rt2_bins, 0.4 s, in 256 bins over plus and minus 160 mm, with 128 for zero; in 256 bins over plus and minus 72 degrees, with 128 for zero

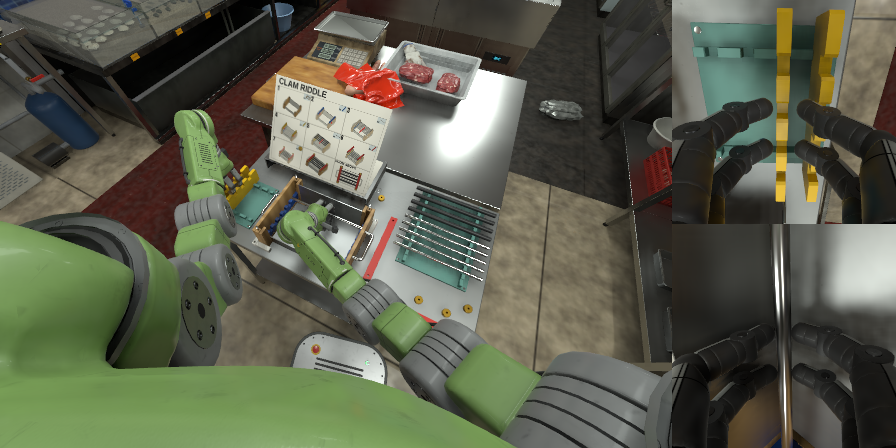R 562 160 28, 68 -17 -71, -69 17 -71, 12, tips 18 -14 145, 18 14 146, -18 14 146, -18 -14 145. L 553 511 99, 1 0 -100, 24 97 0, 17, tips 18 17 146, 18 -17 147, -18 -17 147, -18 17 146. Base. Head 13 60. Camera 99 19 789, 49 11 -87, 23 -97 0

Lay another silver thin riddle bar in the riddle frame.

0 116 120 150 128 129 128 229 128 128 128 128 129 128 128 129 128 128 127 129 128 128 128 128 128 128 219 128 128 128 128 128 128 128 128 128 128 128 128 128 128 128 128 128
